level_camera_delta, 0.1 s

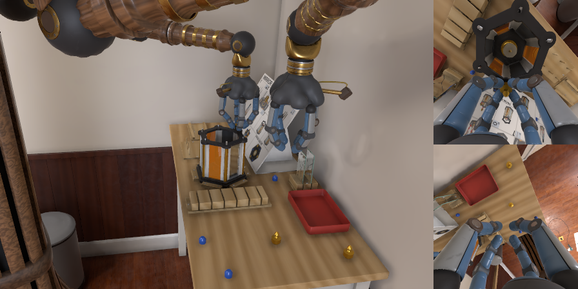R 195 395 830, -1 100 0, -90 -1 -44, 29, tips 0 -24 179, 24 0 179, 0 24 179, -24 0 179. L 92 510 1213, 0 100 0, -100 0 -7, 20, tips 0 20 178, 19 0 178, -1 -19 178, -20 1 179. Camera 694, 1 44 90, 100 -3 0

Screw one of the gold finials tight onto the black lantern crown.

R500500500500500500499t500500500i500500500m500500500r499500499 L499501499500548500486t499489494i483503491m502518490r519497489
